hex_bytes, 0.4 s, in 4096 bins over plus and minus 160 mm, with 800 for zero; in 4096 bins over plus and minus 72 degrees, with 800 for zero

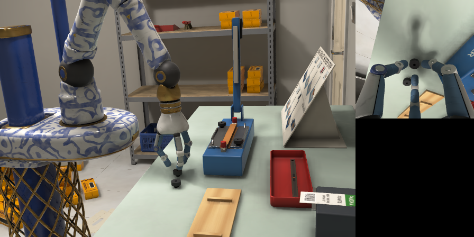R -37 455 1130, 3 100 -5, 97 -5 -26, 34, tips 0 -25 146, 22 12 146, -22 13 147. Base. Camera 1367, -2 28 96, 100 7 0

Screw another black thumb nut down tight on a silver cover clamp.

7FA7ED90E7F27FC7FEC26800800800800800800800800800800800800
